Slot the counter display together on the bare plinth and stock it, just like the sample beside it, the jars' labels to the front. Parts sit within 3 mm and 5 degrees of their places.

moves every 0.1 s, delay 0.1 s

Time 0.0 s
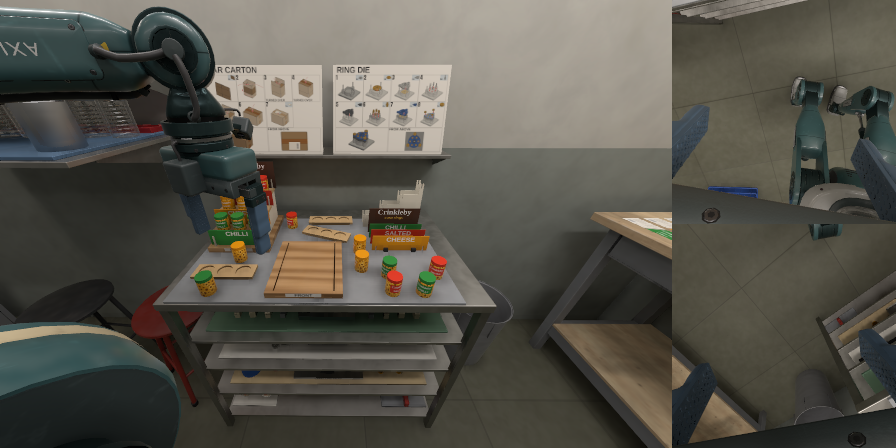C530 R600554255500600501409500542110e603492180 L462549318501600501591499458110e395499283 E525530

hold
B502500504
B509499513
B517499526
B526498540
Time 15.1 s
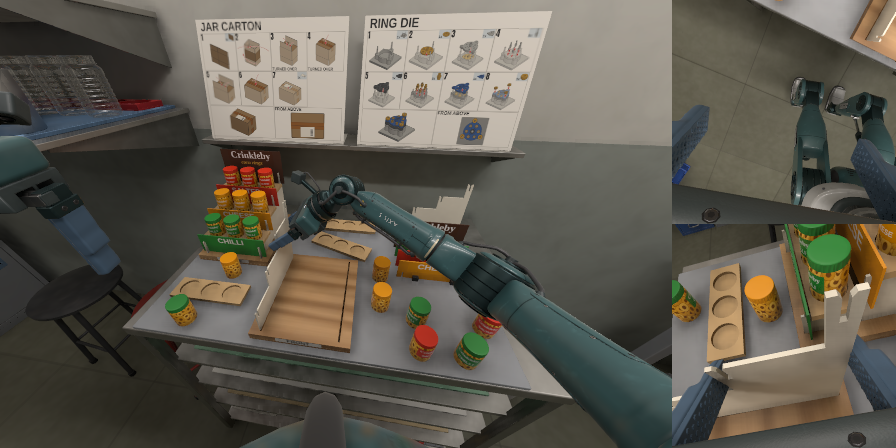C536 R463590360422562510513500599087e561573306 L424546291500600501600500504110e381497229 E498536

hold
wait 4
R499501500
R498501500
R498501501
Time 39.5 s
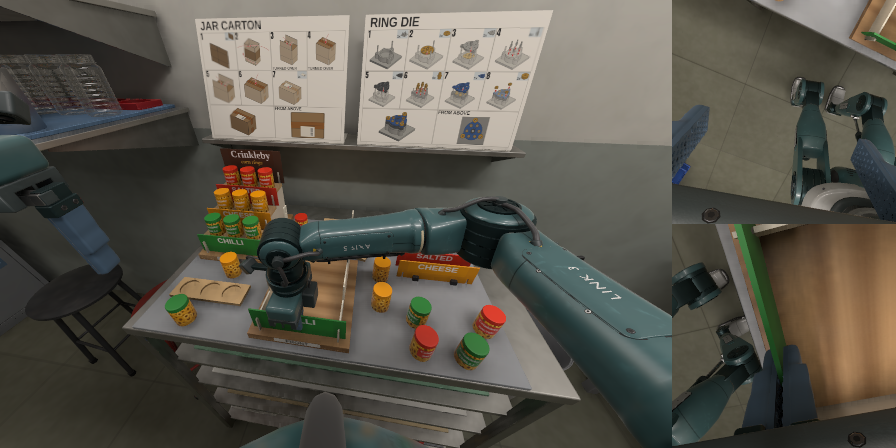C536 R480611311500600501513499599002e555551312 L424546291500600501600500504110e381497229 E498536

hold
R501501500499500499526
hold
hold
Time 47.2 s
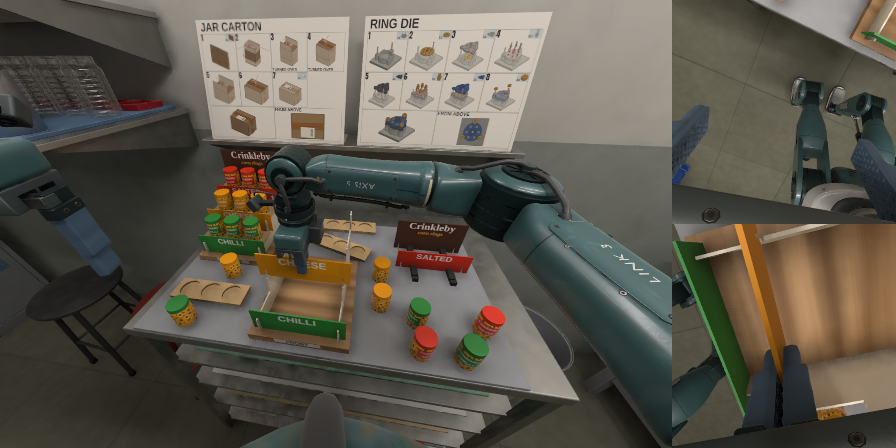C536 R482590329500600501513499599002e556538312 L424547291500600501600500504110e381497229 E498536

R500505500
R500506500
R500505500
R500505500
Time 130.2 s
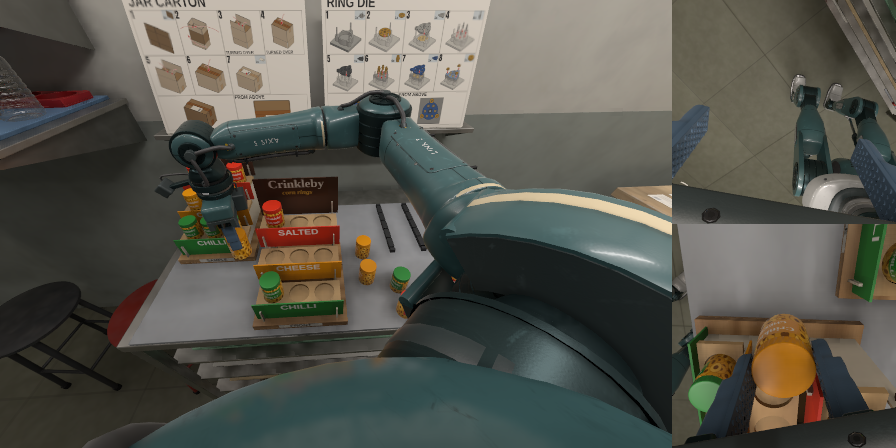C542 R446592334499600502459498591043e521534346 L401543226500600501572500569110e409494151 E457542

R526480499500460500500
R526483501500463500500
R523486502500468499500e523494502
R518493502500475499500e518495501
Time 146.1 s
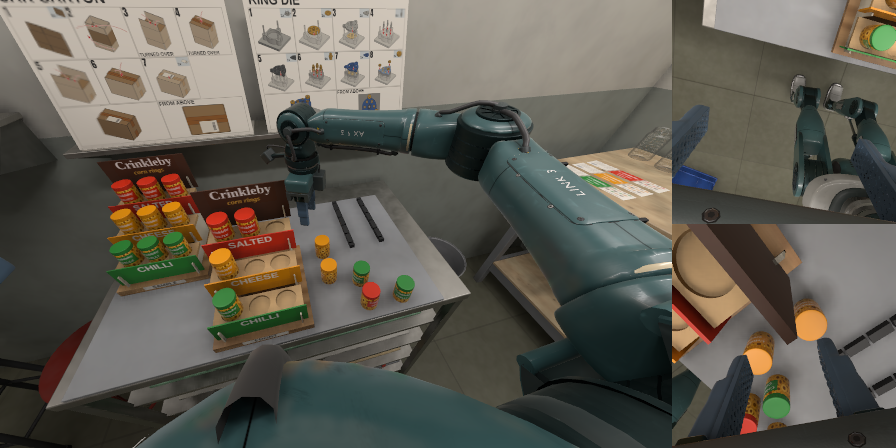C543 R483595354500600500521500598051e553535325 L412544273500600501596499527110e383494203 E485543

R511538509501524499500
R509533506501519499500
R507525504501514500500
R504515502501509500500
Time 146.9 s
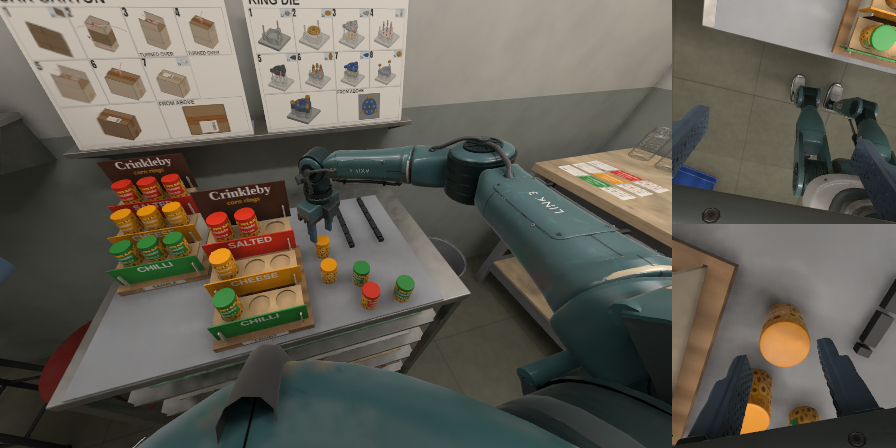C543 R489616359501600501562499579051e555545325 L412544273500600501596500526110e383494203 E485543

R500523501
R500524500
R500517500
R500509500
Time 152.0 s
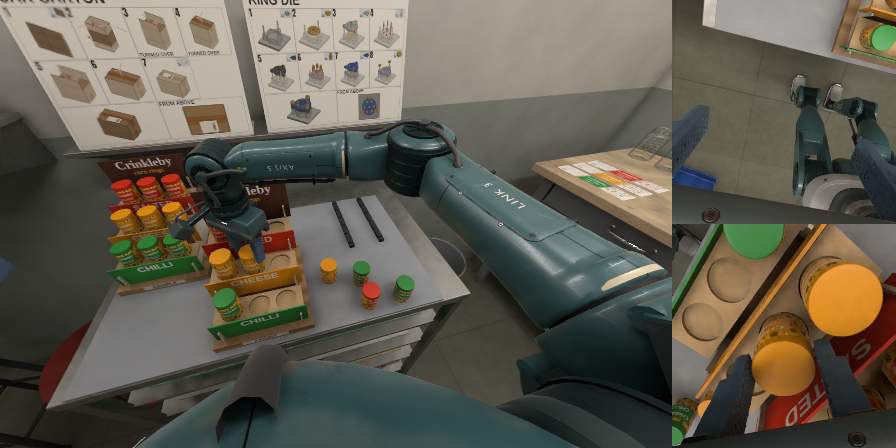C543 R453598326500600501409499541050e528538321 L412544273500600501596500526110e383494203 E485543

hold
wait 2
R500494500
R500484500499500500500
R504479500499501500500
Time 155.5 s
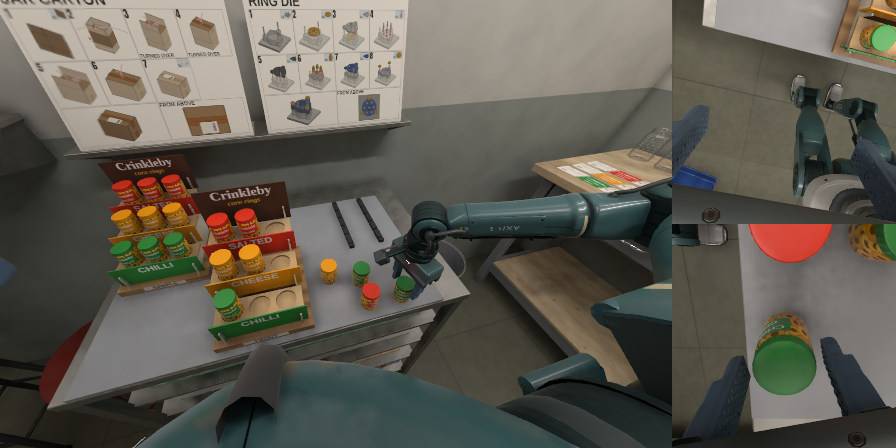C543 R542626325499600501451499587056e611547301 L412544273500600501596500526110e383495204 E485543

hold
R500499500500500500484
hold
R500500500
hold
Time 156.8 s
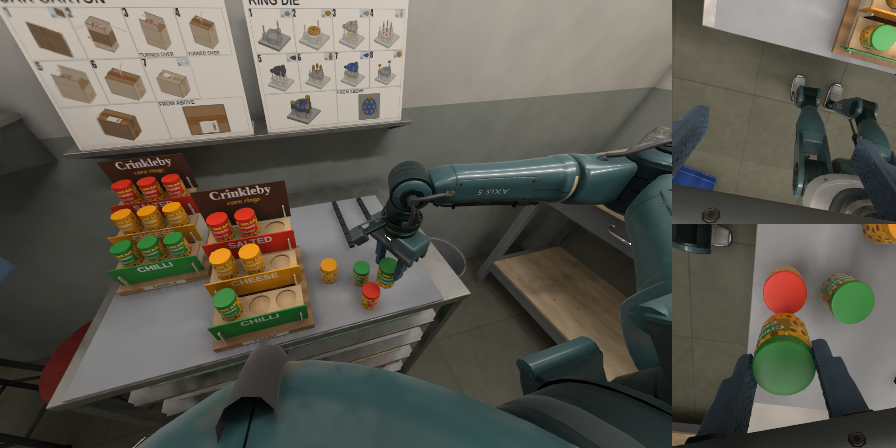C543 R526604322501600502438499579043e600539311 L412544273500600501596500527110e383494204 E485543

R442487489500489500500e446489526
R442488489500489500500
R442490489500488501500
R443491489500488501500
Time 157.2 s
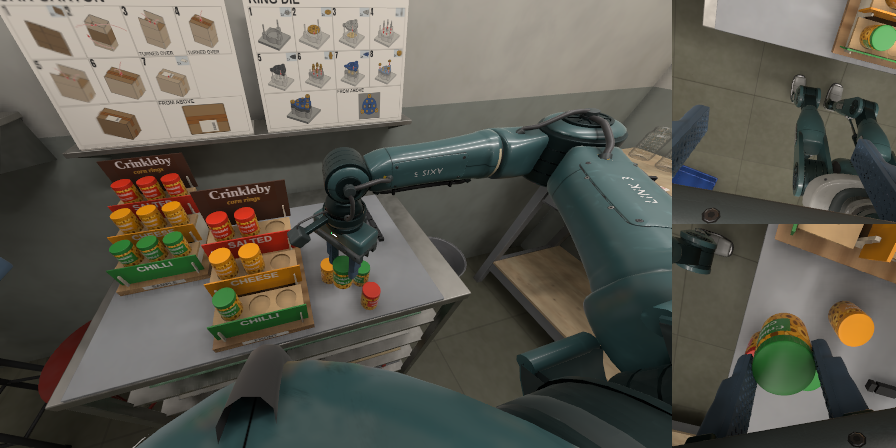C543 R500597317501600501425500566043e575535322 L412543273500600501596500526110e384494203 E485543

R442490489500489501500
R442491489500489501500
R446492490500490500500
R453494491500491500500
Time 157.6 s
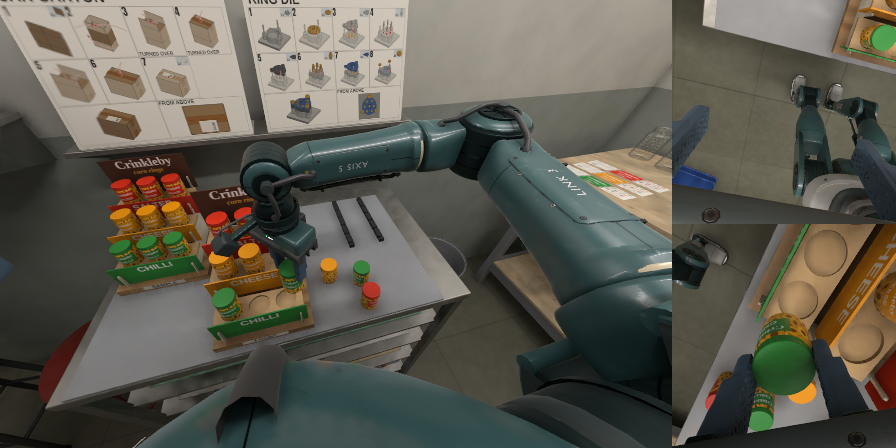C543 R475593312500600501415500552043e549534325 L412543273500600501596500526110e383494203 E485543

R465498494500493501500
R478504497501495501500
R489505498
R496503499
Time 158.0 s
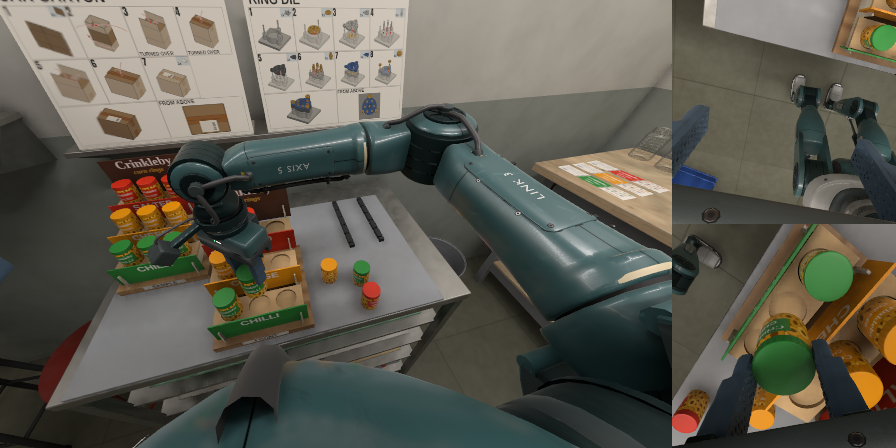C543 R459592308500600501409500542043e533534322 L412543273500600501596500526110e384494204 E485543

hold
hold
hold
R500515501500499500500
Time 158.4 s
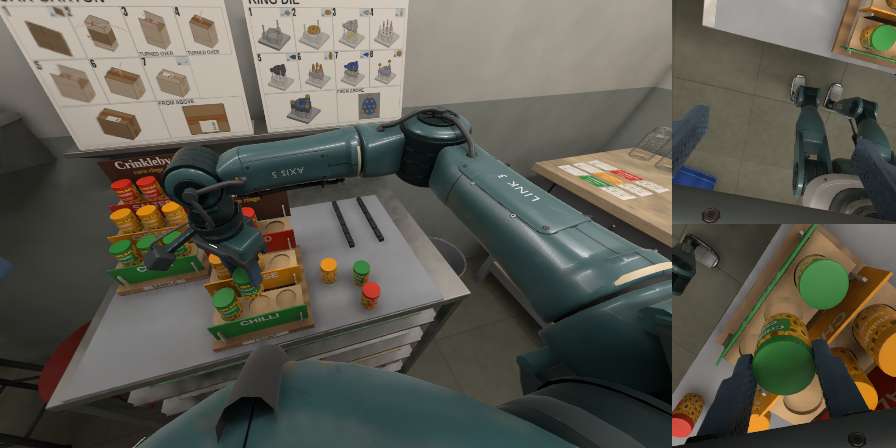C543 R457593308500600502409499542043e532535322 L412543273500600501596500527110e383494203 E485543

R501530501
R501532500
R500526500
R500519500
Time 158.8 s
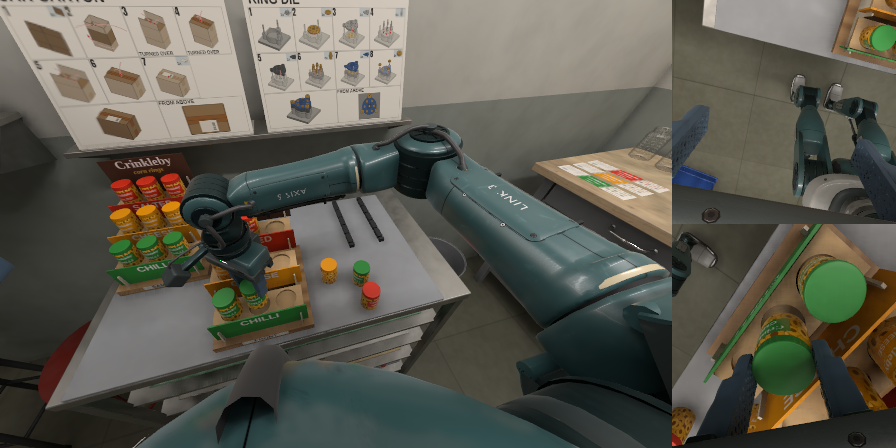C543 R458604308500600501409499541043e532540322 L412543273500600501596500526110e383494203 E485543

R500511499
R500505500
R500502500
hold
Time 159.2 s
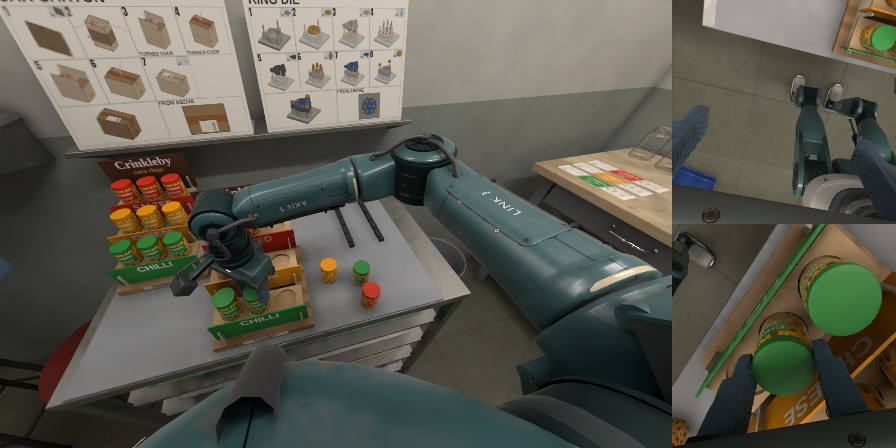C543 R457609308500600501409499541043e531543322 L412543273500600501596500526110e383494203 E485543

hold
R500500500500500500513
hold
hold
hold
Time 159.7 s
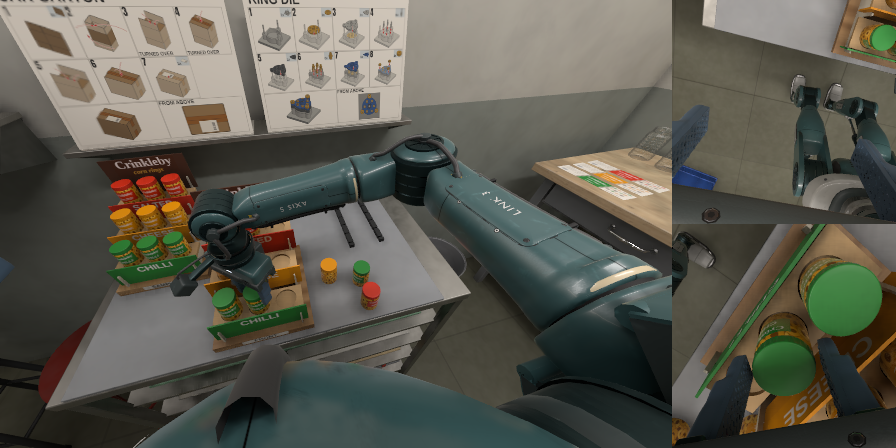C543 R458609308500600502409499541056e531543322 L412543273500600501596500526110e383494203 E485543

hold
hold
R500493500
R500482500
R506478501500502500500
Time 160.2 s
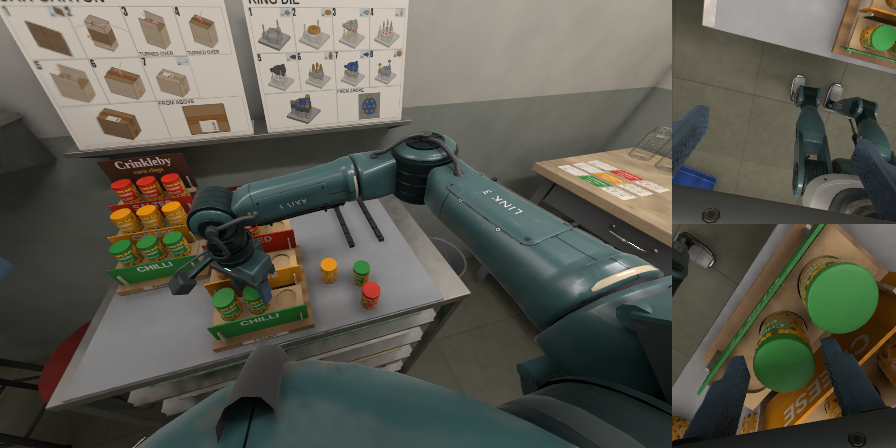C543 R457606308499600501409499541056e531542322 L412543273500600501596500526110e383494203 E485543

R516482502500507500500
R527487509500514500500e527487506
R539493516500520500500e539490507
R545498522500524500500
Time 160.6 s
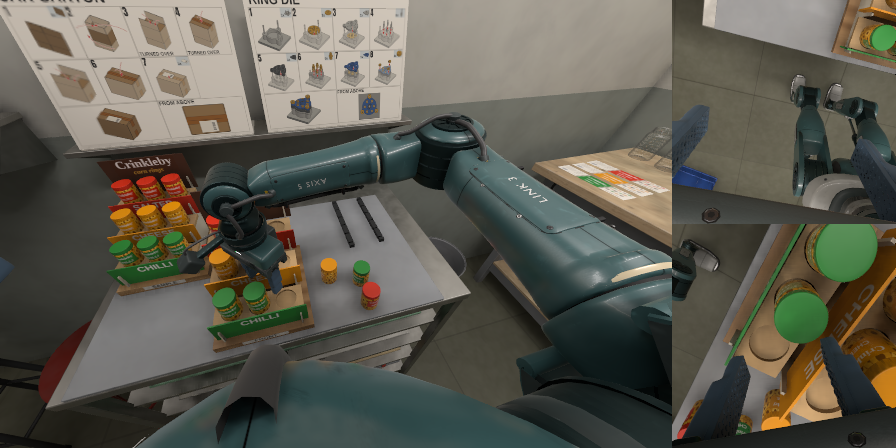C543 R466599311499600502416499555056e539537324 L412543273500600501596499526110e383494203 E485543

R547503526499525500500
R546508526499526500500
R545513524500526500500
R546518522500526500500
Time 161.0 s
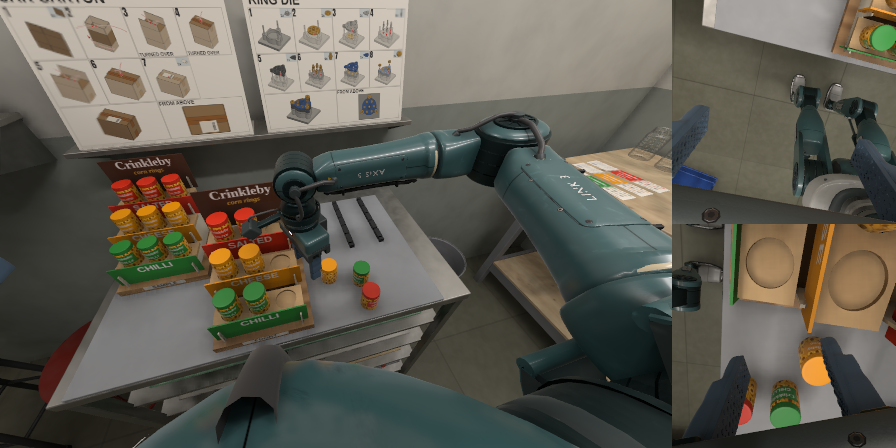C543 R487601322499600501444498583056e560537325 L412544273500600501596499526110e383494203 E485543

R546521521500525499500
R543521519500524499500
R540520517500523500500
R534517515500519500500
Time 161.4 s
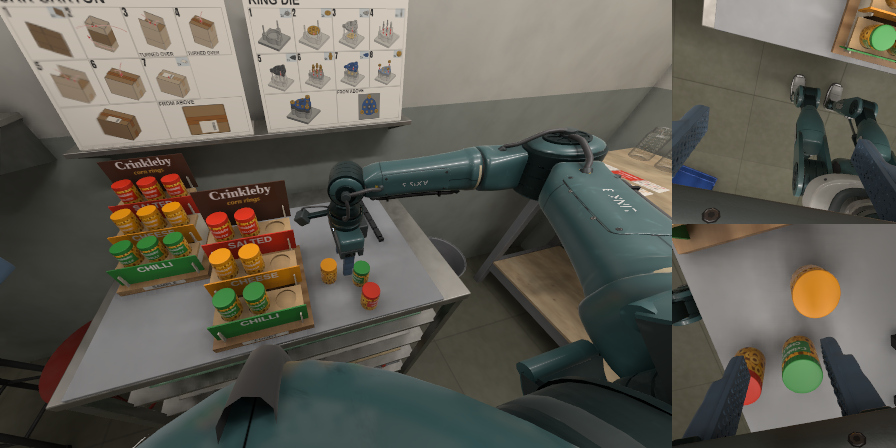C543 R506610331500600501479499598056e578541322 L412544273500600501596499526110e383494203 E485543

R525513511500514500500
R515508507500509500500
hold
hold
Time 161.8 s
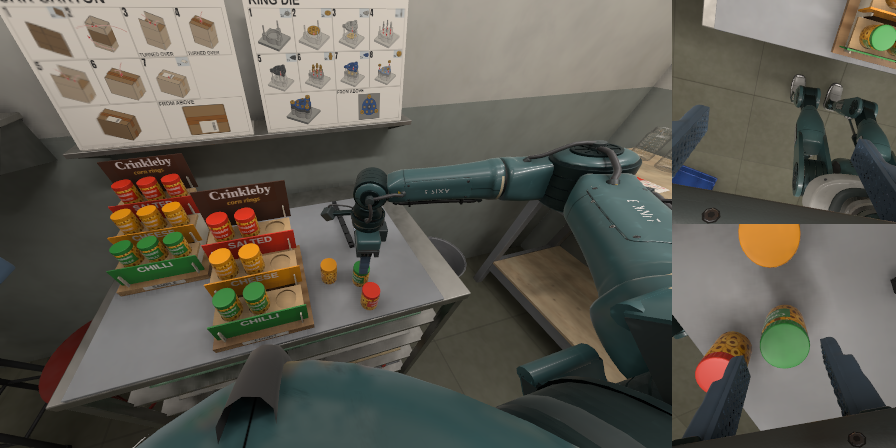C543 R516615336499600501498499600056e588544318 L412544273500600501596499526110e383494203 E485543

hold
R500500500
R500502500
R500512500500501500500
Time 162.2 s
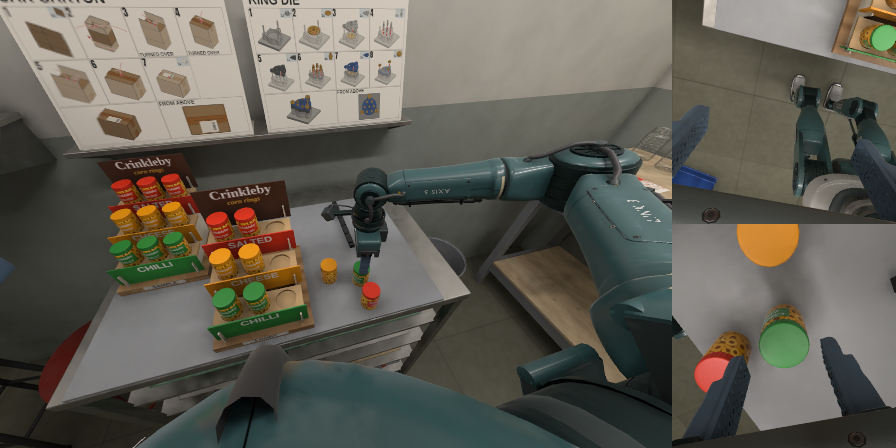C543 R516615336499600501498499600056e588544318 L412544273500600501596500526110e383494203 E485543

R500522500500502500500
R501523501e497507501
R501518500
R500509500
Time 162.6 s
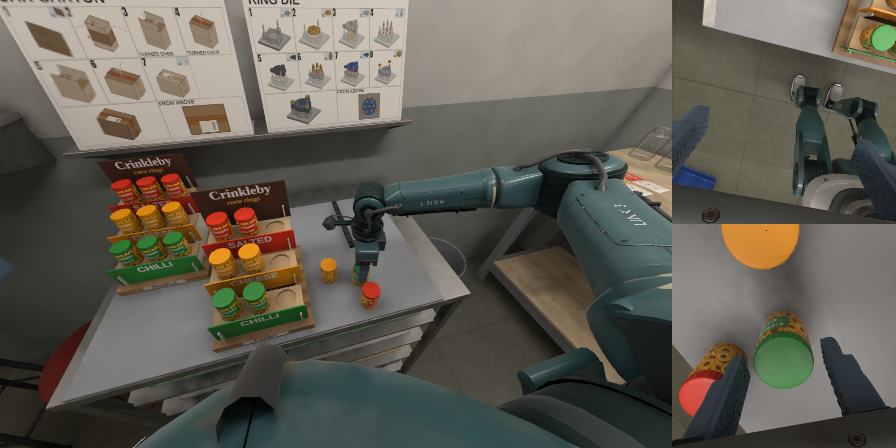C543 R516624336499600501499499600056e587547318 L412544273500600501596500527110e383494203 E485543

hold
hold
R500500500500500500484
hold
hold
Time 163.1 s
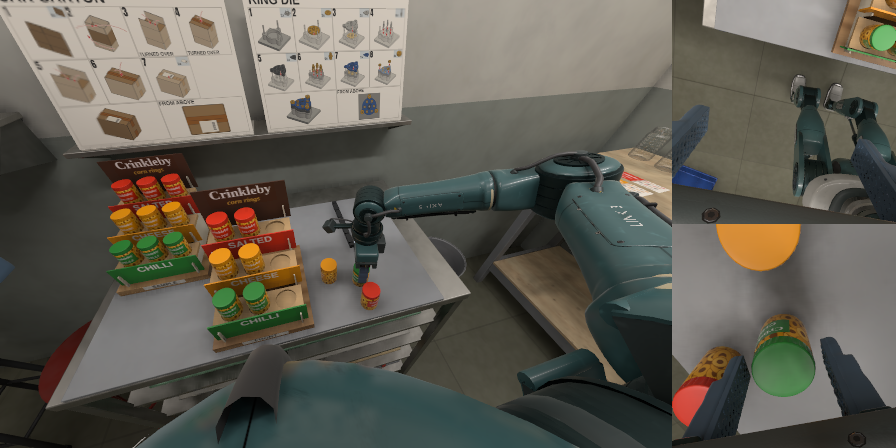C543 R516625336499600501499499600053e587548318 L412543273500600501596500526110e383494203 E485543

hold
R499498500
R497487499500498500496
R493474496500494500500
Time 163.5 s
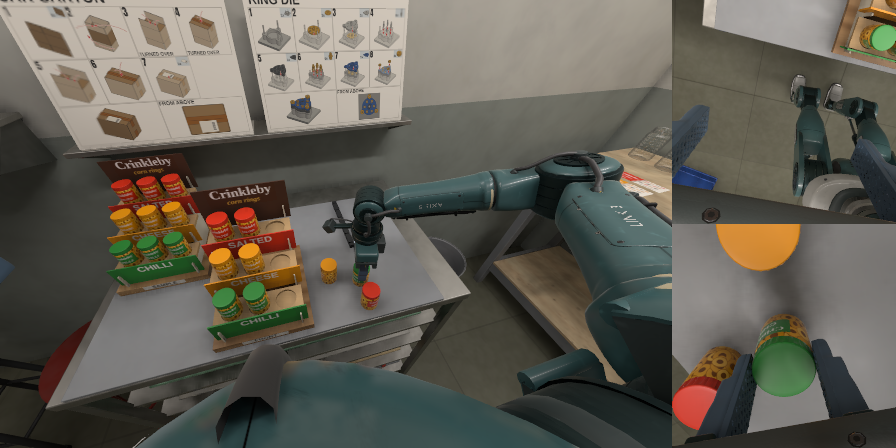C543 R516625336499600501499499600043e587548318 L412543273500600501596500526110e383494203 E485543

R484468488500485500500
R474467479500478499500
R468470476500474499500
R463473475499472500500
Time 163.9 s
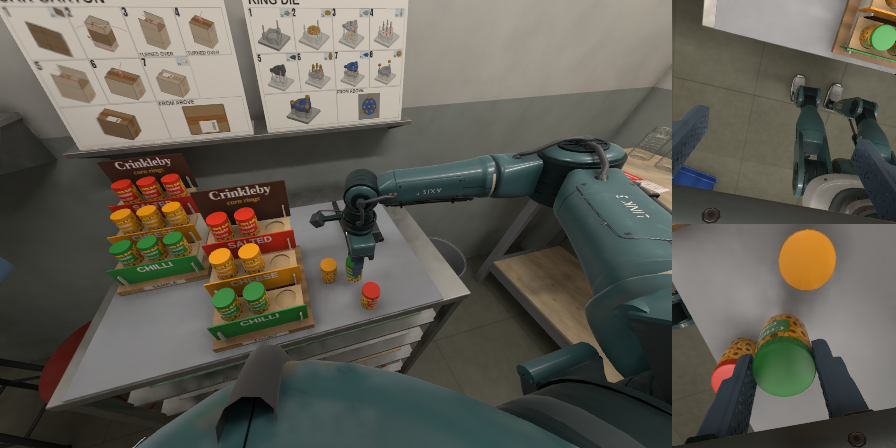C543 R509612330500600501479499598043e583542320 L412543273500600501596500527110e383494203 E485543

R461476476499471500500e464487510
R460477477500471500500e461486508
R459478479500471500500e460488506
R459479481499472500500e458490503
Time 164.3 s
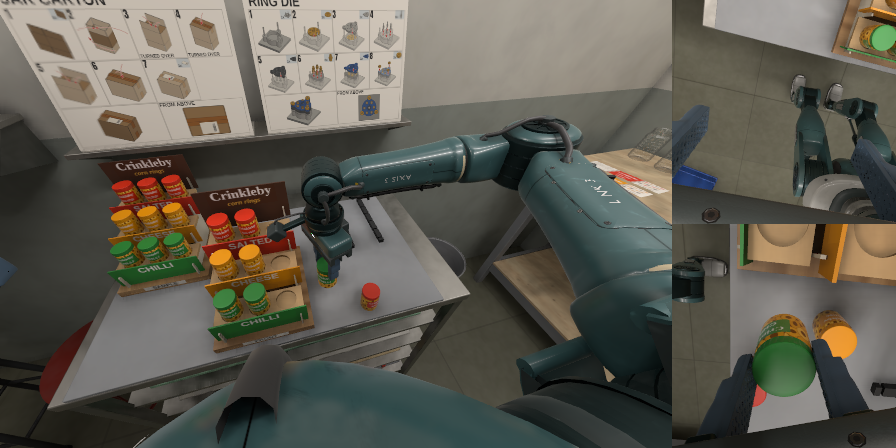C543 R492601320500600501439499579043e567537324 L412544273500600501596500527110e383494204 E485543

R461481486499475501500
R466487490500478501500
R475494494500484501500
R485500497500491500500
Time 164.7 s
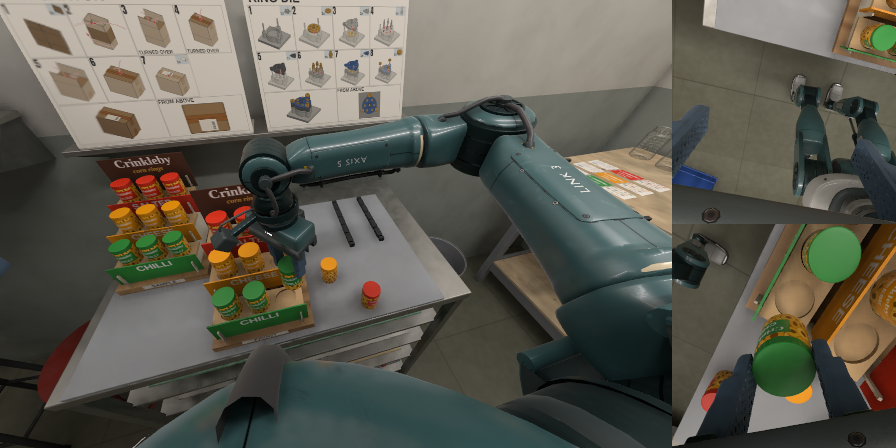C543 R476592313500600500413500549043e550532325 L412543273500600501596500527110e384494203 E485543

R493502499500496500500
hold
hold
hold
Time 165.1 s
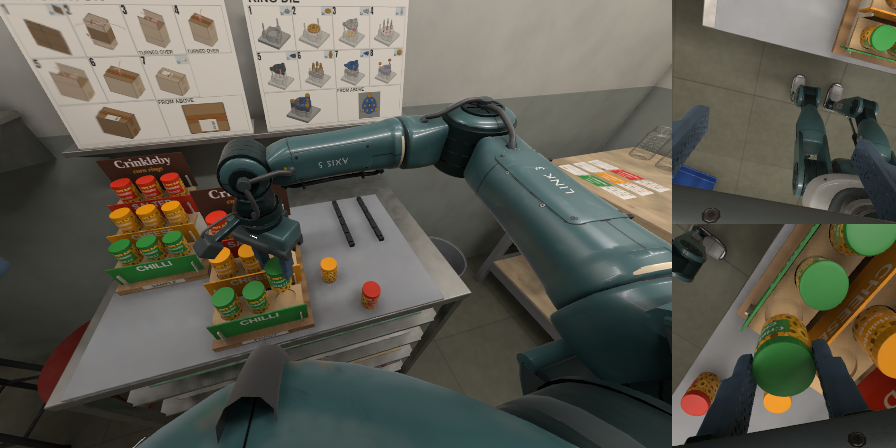C543 R471592312500600500409500541043e546532324 L412543273500600501596500526110e384494203 E485543

R501516500
R501530500
R500532500
R500526500501501501500
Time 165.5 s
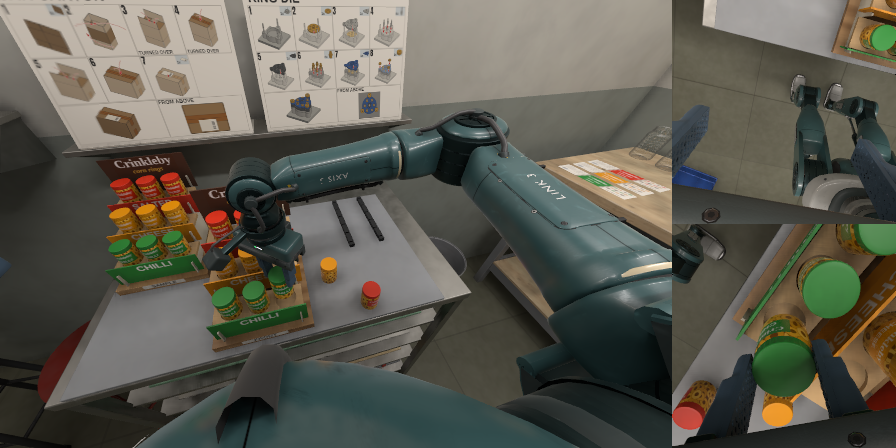C543 R472601312500600500409500542043e546536325 L412543273500600501596500526110e384494203 E485543

R500519500
R500512500500500500500
R500505500
R500501500
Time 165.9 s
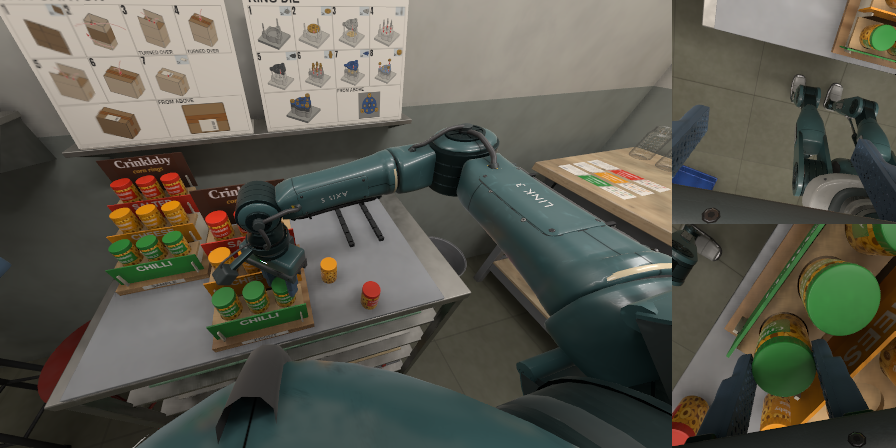C543 R472608312499600501409499542043e545541325 L412543273500600501596500527110e384494203 E485543

hold
hold
R500500500500500500513
hold
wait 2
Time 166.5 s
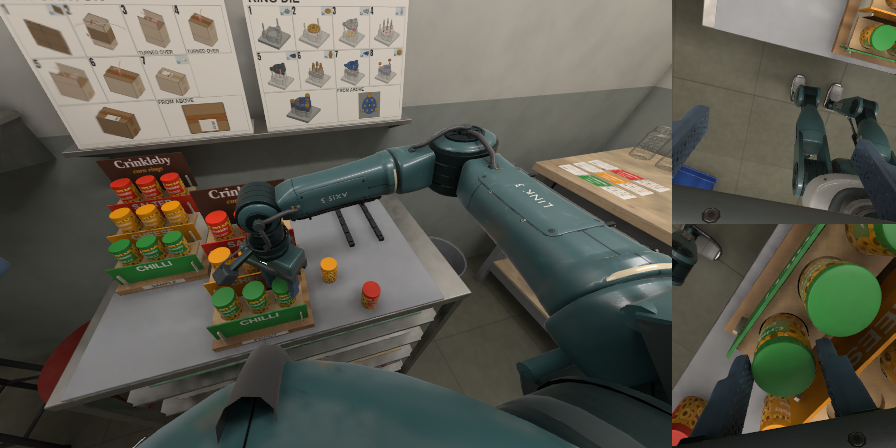C543 R472608312499600501409499542054e545541325 L412543273500600501596500526110e384494203 E485543

hold
hold
R500494500
R500484500
R503479503500501500500
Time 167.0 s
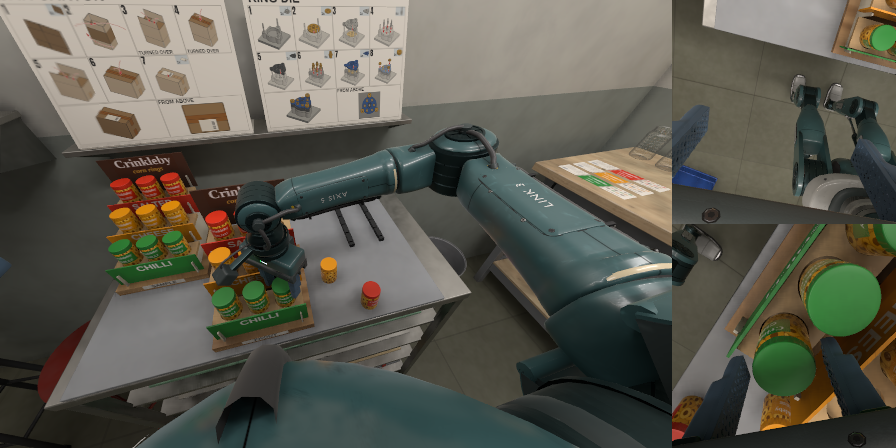C543 R472607312499600501409499542056e545540325 L412543273500600501596500526110e384494203 E485543

R507482508500503500500
R514488517500506500500
R524495526500509501500
R530506532501511501500
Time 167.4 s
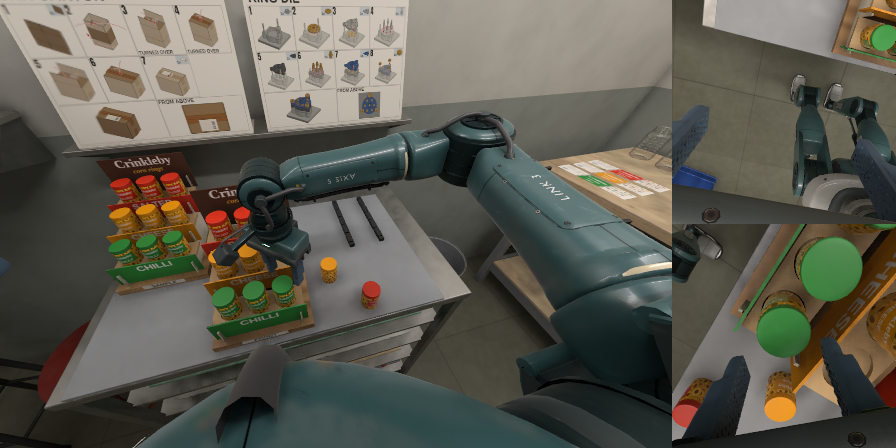C543 R475600316499600501411499546056e550536325 L412543273500600501596499526110e384494203 E485543

R532517533500512500500
R530524531500512499500
R525527527500511499500
R519525521500509500500
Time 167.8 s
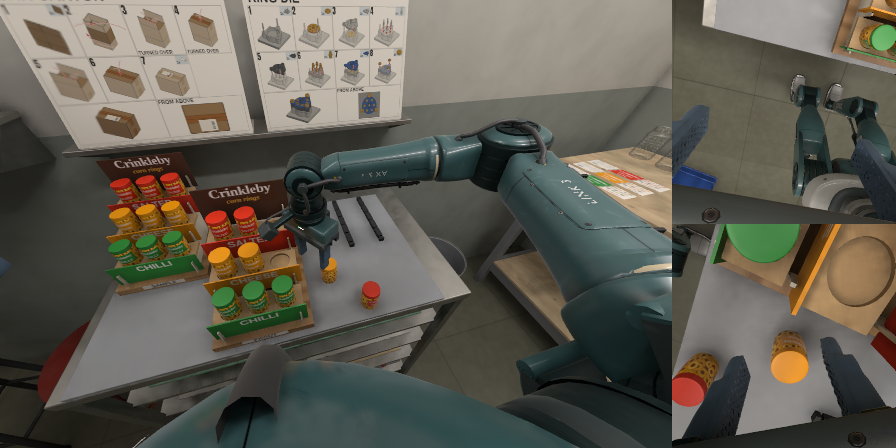C543 R488605330499600501421498561056e563540325 L412543273500600501596499527110e384494203 E485543

R514519515500506500500
R508512509500503500500e505501499
R503505504e500497500
Re500498500
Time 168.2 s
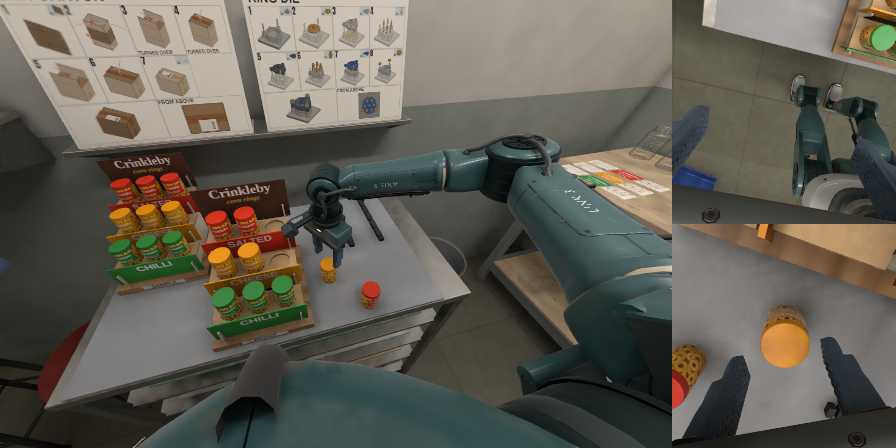C543 R494615337499600501427499569056e568544324 L412543273500600501596500526110e383494203 E485543

hold
hold
hold
R500512499
R500524499500501500500
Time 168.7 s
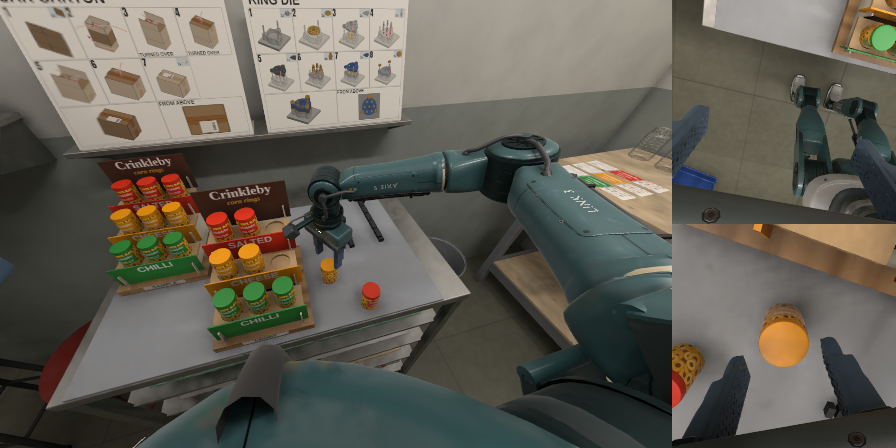C543 R495615337499600501427499569056e568544324 L412544273500600501596500526110e383494203 E485543

R500524500
R500517501
R500509500
hold
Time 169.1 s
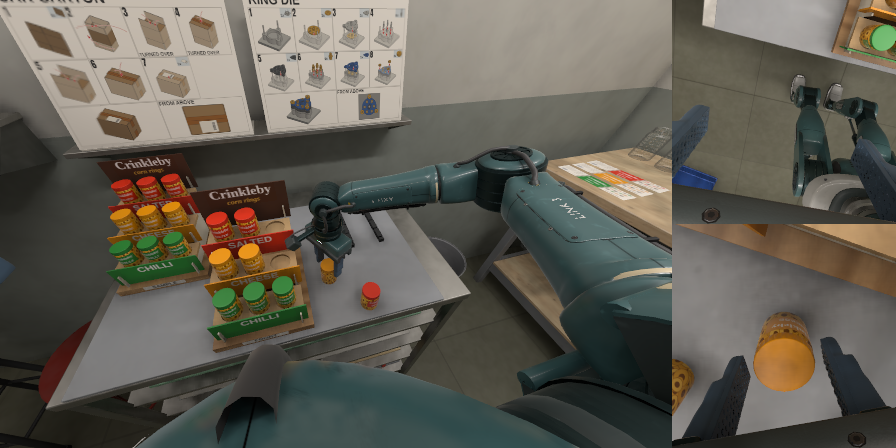C543 R494624337499600501428499569056e567549324 L412544273500600501596500526110e383494203 E485543

hold
hold
R500500500500500500484
hold
hold
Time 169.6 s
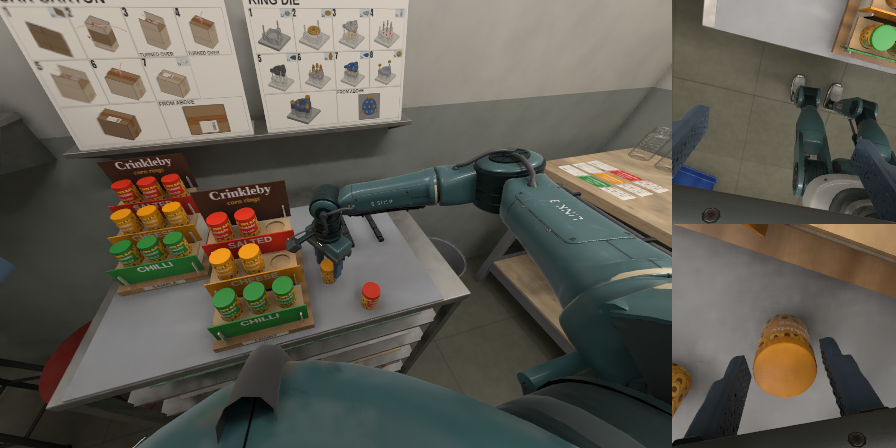C543 R494625337499600501428499569050e567549324 L412544273500600501596500526110e383494203 E485543

hold
hold
hold
R500491500500498500496
R499477500500494500500
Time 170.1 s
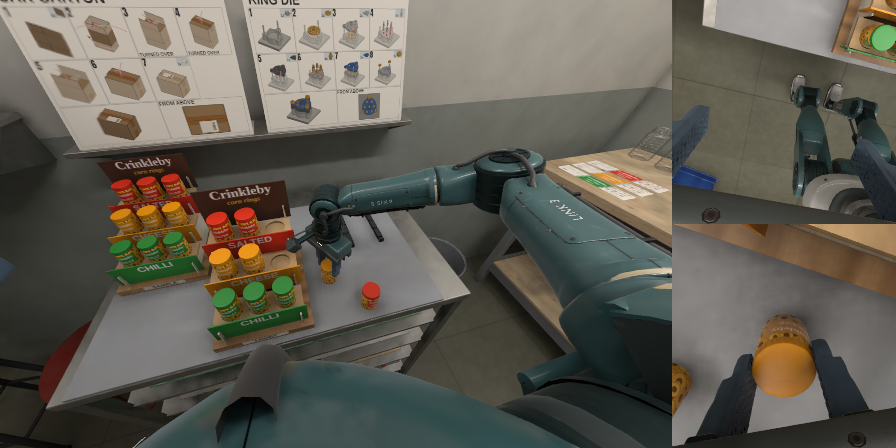C543 R494625337499600501428499569043e567549324 L412544273500600501596500526110e383494203 E485543

R496466499500487500500
R492461497500476500500
R487461495500468500500
R485464495500465499500
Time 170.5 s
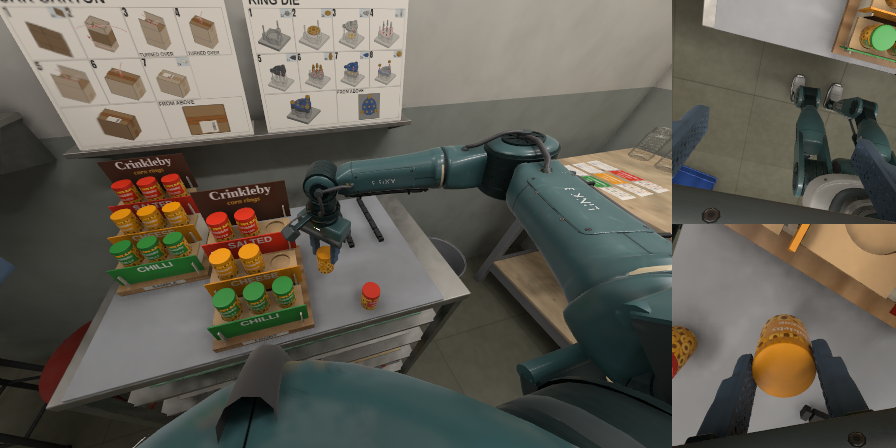C543 R492610336499600501412498547043e567543324 L412544273500600501596500527110e383494203 E485543

R483467495500464499500
R481469494500464500500
R480471493500463500500
R479473493500463499500
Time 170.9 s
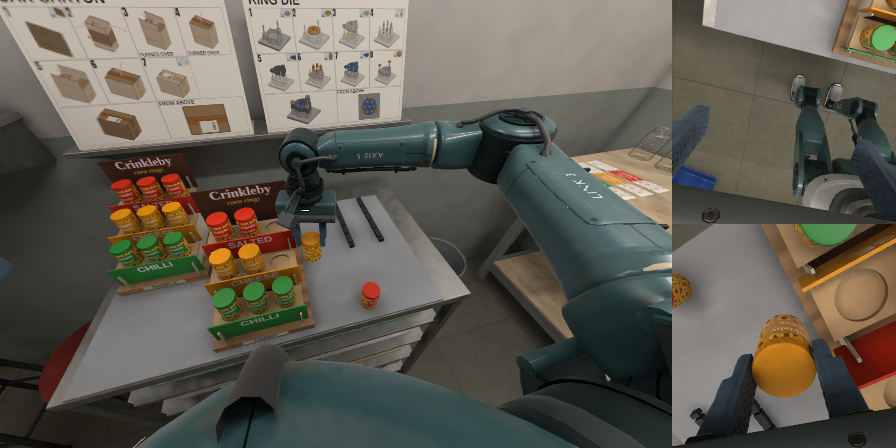C543 R484595334500600501400500493043e561536325 L412544273500600501596500526110e383494203 E485543

R477475493500463499500
R474477492499463500500
R475480494499465500500
R478485496500470500500e478491497
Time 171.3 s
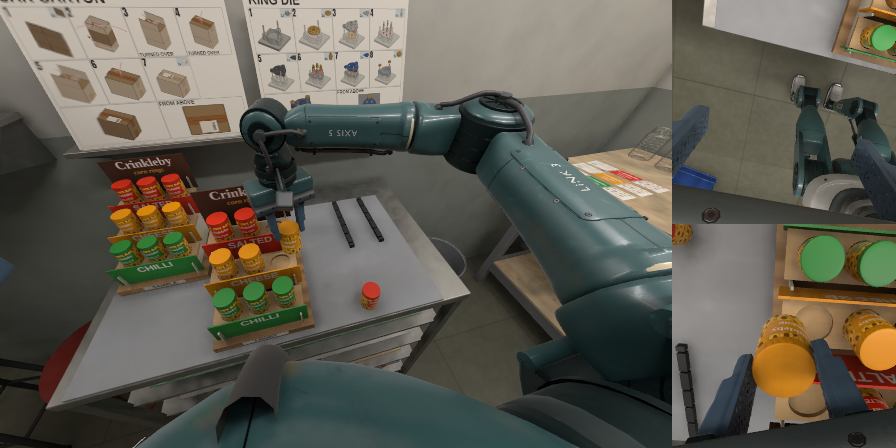C543 R474584330500600501420501440043e551531325 L412544273500600501596500527110e383494203 E485543

R482492497500477501500
R488499498500485501500
R494503499500492500500
R498502500501497500500
